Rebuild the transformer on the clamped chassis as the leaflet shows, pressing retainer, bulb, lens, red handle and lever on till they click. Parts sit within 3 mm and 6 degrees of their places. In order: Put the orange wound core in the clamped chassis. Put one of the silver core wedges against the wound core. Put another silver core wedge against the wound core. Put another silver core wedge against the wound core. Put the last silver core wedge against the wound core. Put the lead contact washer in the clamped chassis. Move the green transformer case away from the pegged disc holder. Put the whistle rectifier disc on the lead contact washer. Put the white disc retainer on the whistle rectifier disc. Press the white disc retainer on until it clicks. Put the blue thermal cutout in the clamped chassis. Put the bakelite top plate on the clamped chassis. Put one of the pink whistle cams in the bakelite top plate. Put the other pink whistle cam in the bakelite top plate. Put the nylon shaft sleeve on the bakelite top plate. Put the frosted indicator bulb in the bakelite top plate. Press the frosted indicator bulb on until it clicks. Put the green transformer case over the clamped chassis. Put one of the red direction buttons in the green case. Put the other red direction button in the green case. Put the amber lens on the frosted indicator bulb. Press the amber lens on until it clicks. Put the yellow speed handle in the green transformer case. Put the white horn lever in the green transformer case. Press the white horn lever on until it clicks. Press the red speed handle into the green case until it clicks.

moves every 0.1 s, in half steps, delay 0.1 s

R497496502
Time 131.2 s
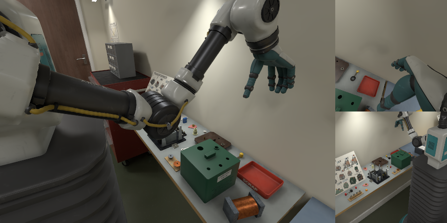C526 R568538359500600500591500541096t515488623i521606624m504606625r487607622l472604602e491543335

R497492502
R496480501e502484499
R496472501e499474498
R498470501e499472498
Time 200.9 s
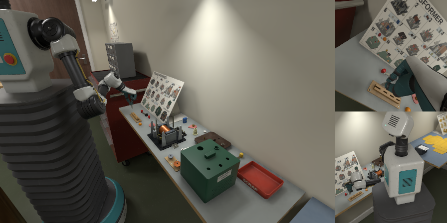C526 R432606505502600501584498554000t515537624i517550625m506545563r490543556l478541551e410570411

hold
B500500498
B500500490
B500500480
B500500468
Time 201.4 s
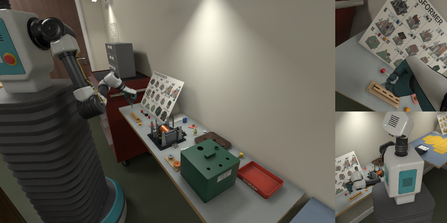C526 R434606503502600500585498553000t515537624i517550625m506545563r490543556l478541551e409570410

B500500458
B500500448
R498498501 B499500440
B499500432
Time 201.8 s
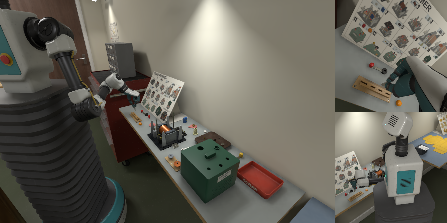C526 R442606490502600500591498541000t515537624i517550625m506545563r490543556l478541551e406570399

Ri501495498 B500500427
B500500420
B499500418
Rt503511496 B499500417
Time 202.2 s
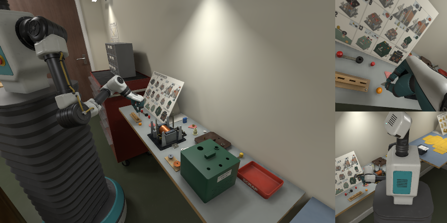C526 R452606469502600500597498524000t515537624i517550625m506545563r490543556l478541551e400570389

B500500417
B500499418
B499499422
B499500427
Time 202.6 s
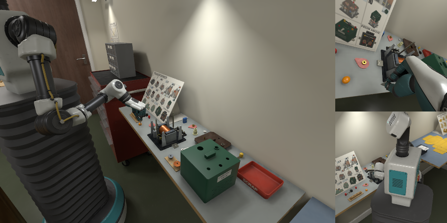C526 R458606438502600499600498497000t516537624i517550625m506545563r490543556l478541551e385570372

B500500434
B500500441
B500500449
B500500459
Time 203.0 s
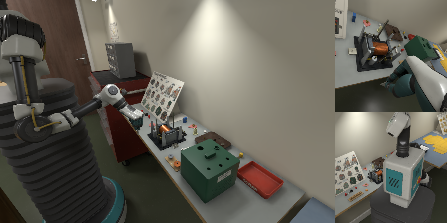C526 R458606417502600499598498481000t516537624i517550625m506545563r490543556l478541551e377570366

B500500470
B500500481
hold
hold
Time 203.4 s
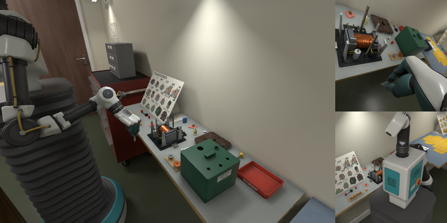C526 R456606406501600499596498471000t516537624i517550625m506545563r490543556l478541551e370570363

hold
R513496508500494500500 B500500500
R532494514499484498500
R562492525499470498500
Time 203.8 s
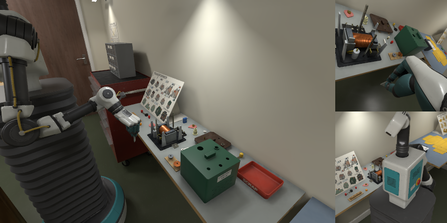C526 R457606406501600499596498472000t516537624i517550625m506545563r490543556l478541551e371570362

R582490533500460497500
R598486538500454497500
R605486541500450497500
R602486540500452497500
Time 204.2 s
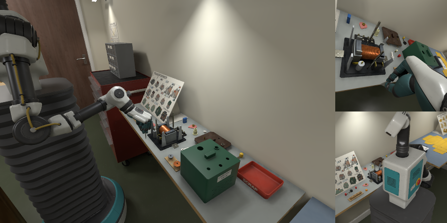C526 R472605411503600499600497497000t516537624i517550625m506545563r490543556l478541551e385567360

R595486538502454496500
R572488530502464496500
R548490520502476496500
R521494509500488497500
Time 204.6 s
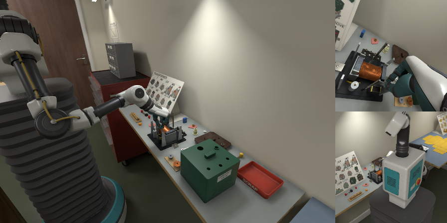C526 R491603419504600501596496528000t516537624i517550625m506545563r490543556l478541551e401564364

hold
hold
hold
hold
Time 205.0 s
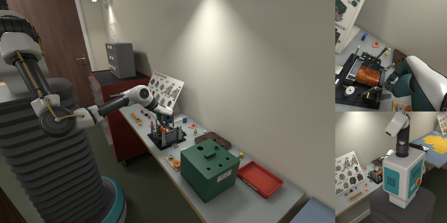C526 R494602420505600501594495533000t516537624i517550625m506545563r490543556l478541551e403563364

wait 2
R496498501
hold
R498498501
hold
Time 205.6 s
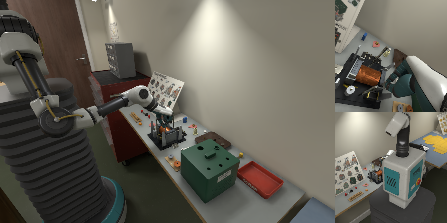C526 R494603419506600501594494533000t516537624i517550625m506545563r490543556l478541551e403563364

hold
R498498501500498500500
R496500501500492497500
R494504499502490496500
R494508499502492496500
